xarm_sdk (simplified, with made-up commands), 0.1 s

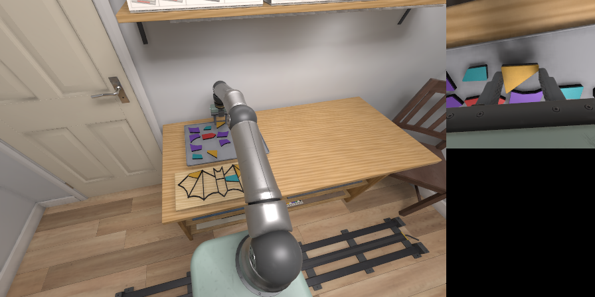R 762 -36 46, 0 0 -100, -11 -99 0, 55. Base. Head -14 50. Camera 8 132 726, 62 -15 -77, -23 -97 0
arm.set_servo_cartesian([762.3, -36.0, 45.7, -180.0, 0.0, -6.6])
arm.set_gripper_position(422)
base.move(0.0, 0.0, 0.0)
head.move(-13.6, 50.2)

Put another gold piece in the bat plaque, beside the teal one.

arm.set_servo_cartesian([729.3, -32.1, 59.7, -180.0, 0.0, -18.6])
arm.set_gripper_position(345)
base.move(0.0, -0.1, 0.0)
